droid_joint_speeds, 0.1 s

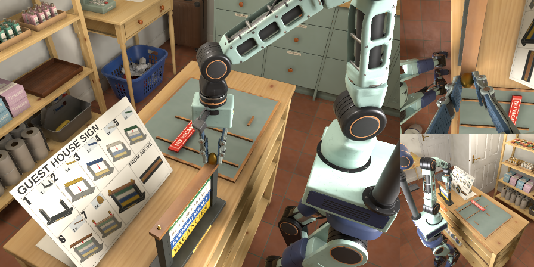R joints -23 7 11 117 -1 57 108, 348 218 217, -1 1 -100, 95 30 -1, 24. Torso joints 394. Base. Camera 91 802 860, 34 -67 -66, -90 -44 -1

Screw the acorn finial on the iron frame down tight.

[-0.18, -0.05, -0.14, 0.06, -0.05, -0.08, 2.09, 0.90, 0.000, 0.000, 0.000, 0.00]
